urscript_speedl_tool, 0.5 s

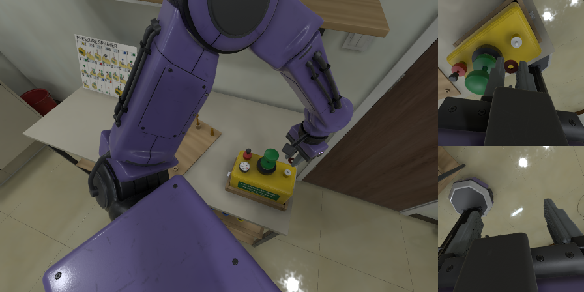R 652 284 -250, 0 100 0, 67 0 -74, 94. L 236 495 285, -2 100 0, 42 1 -91, 21. Base. Head 48 56. Camera 748, 0 83 56, 100 0 0

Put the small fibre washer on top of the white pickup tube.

speedl(in_tool([0.000, 0.000, 0.000, 0.00, 0.00, 0.00]), a=5) # right
rq_move(0) # right
speedl(in_tool([0.007, 0.010, 0.055, 0.01, -0.01, 0.09]), a=5) # left
rq_move(205) # left
set_base([0.000, 0.000, 0.000])
set_head([0.00, 0.00])
